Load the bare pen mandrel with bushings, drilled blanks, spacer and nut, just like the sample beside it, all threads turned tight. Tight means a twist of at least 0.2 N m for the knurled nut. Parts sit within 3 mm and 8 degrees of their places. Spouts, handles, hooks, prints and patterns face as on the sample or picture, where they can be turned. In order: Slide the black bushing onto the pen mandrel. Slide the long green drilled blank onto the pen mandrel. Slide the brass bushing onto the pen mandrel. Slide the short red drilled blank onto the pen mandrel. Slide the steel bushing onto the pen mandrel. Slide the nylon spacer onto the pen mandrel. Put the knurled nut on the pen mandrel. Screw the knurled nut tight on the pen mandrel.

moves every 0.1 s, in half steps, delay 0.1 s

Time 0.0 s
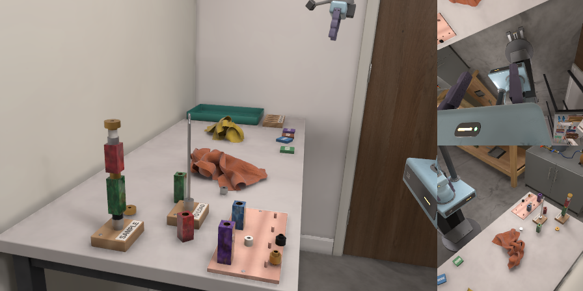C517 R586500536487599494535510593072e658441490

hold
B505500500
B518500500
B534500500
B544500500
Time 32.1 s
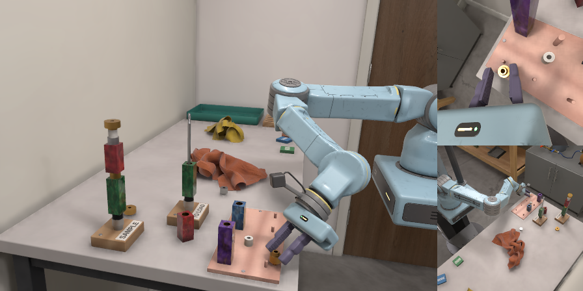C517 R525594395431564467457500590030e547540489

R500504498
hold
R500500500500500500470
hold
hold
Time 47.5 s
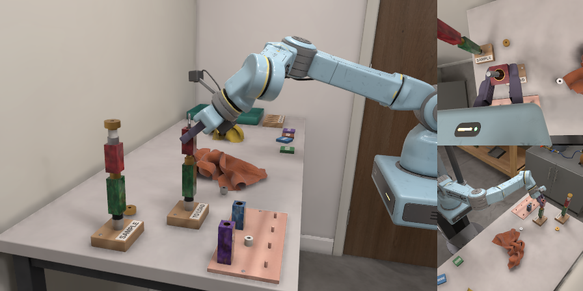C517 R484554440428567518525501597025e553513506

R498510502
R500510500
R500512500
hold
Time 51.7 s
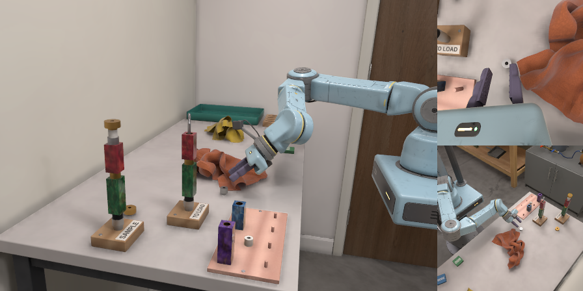C517 R510588475424565499499501600033e571537552

R500500500
hold
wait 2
R490512499500500500497
R482522498
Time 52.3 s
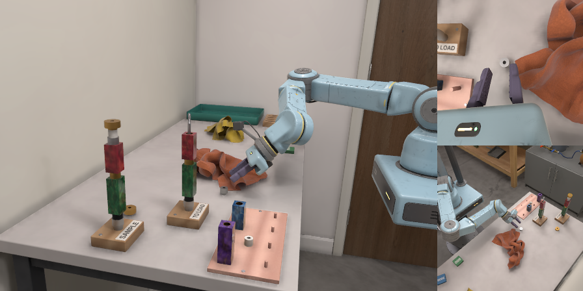C517 R510589476424565499499501600033e571537553

R477530497
R477532495
R481528494e493534489
R489520495e495524493
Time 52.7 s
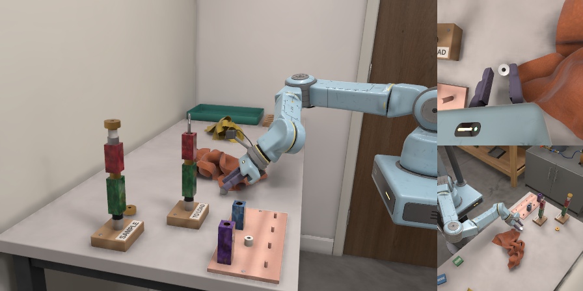C517 R505595475424565499499501600030e569542551

R496510498e498510496
R498504500
hold
R500500500500500500470
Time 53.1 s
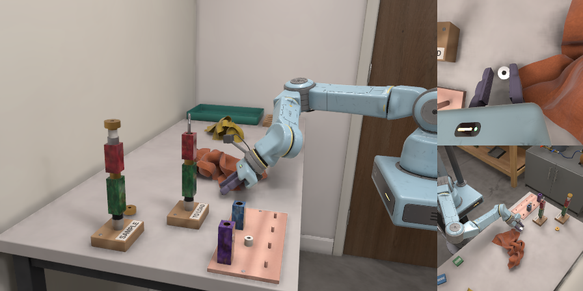C517 R504597475424565499499501600030e569545550

hold
hold
hold
hold
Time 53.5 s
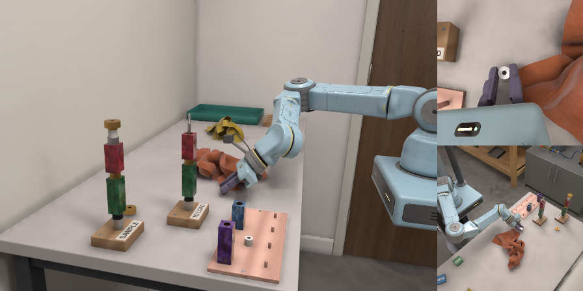C517 R504597474424565499499501600019e569545550

hold
hold
hold
R500488500
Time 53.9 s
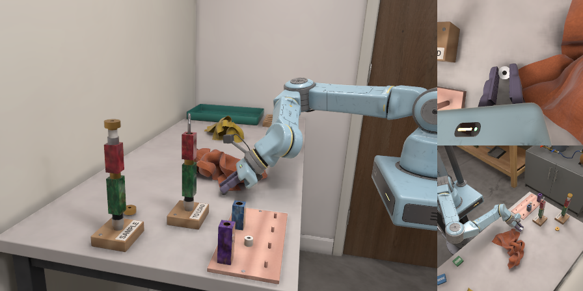C517 R504597474424565499499501600019e569545550

R500474500
R500452498500502500500
R497434490e495448491
R491422473500504500500e485440476
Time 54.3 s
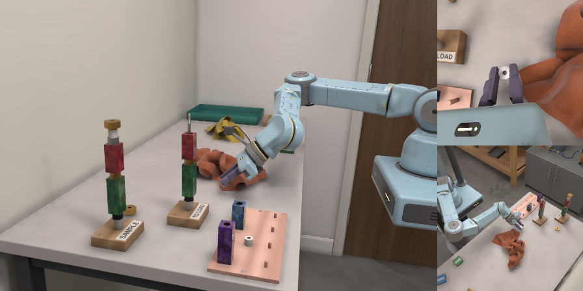C517 R504589474424565499500501600019e569540550

R483418460500504500500e477432458
R480416450500504500500e476428450
R482416448500504500500e477430444
R482414448500506500500e481432444
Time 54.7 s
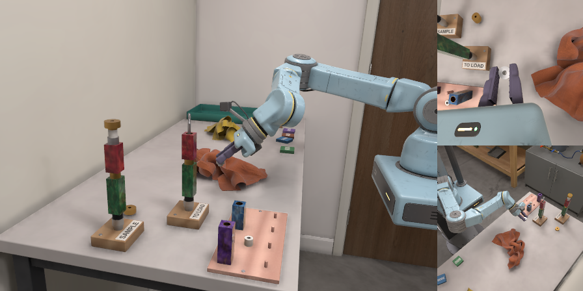C517 R501572465424565501502501600019e565526542

R482414448e485436443
R482416448500504500500e489440443
R480414450500504502500e493438440
R482416450500504502500e495444442
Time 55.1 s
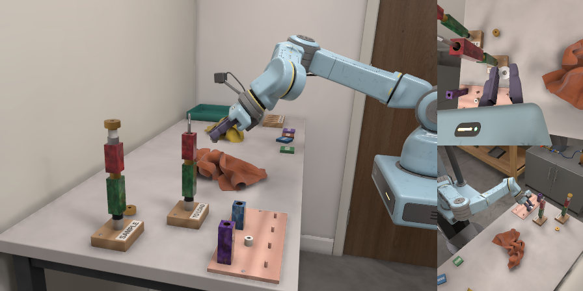C517 R497553454424565504506501600019e561512530

R480416450500504500500e495452440
R476428450500504500500e493464440
R473444455500504500500e491478445
R474466467
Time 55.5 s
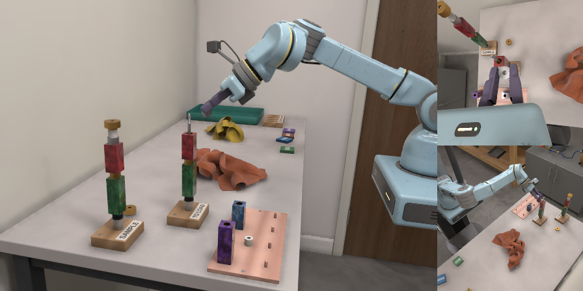C517 R492537443425565506509501600019e560501517

R478484480
R487496491
hold
hold
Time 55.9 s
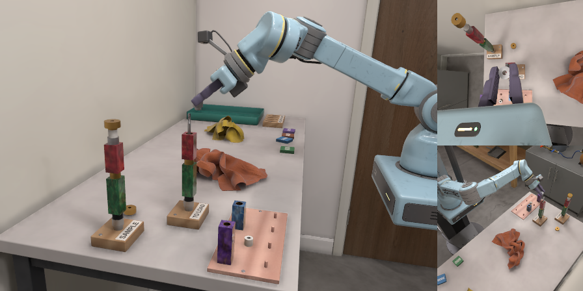C517 R489534439425565506509501600019e559500511

hold
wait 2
R492500501
R484500502
R480504502
